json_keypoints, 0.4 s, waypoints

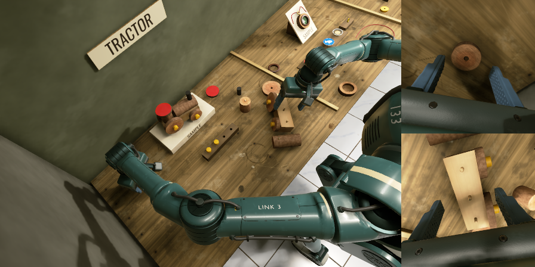R 376 -16 77, 16 21 -96, 64 73 26, 78. L 565 513 46, 7 4 -100, -49 87 0, 68. Base. Camera 140 469 827, 45 -24 -86, -68 -72 -16
{"right": {"points": [356.8, -41.0, 192.4, 345.3, -51.9, 63.8, 407.6, 19.4, 89.6]}, "left": {"points": [556.7, 508.7, 165.3, 542.9, 551.8, 45.7, 586.4, 474.9, 45.6]}, "base": [0.0, 0.0, 0.000]}

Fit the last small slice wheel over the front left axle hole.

{"right": {"points": [366.8, -34.1, 154.4, 356.3, -46.0, 25.7, 417.5, 26.2, 51.5]}, "left": {"points": [559.6, 505.1, 133.2, 545.7, 549.2, 14.0, 589.2, 472.3, 13.2]}, "base": [-0.2, 0.0, 0.000]}
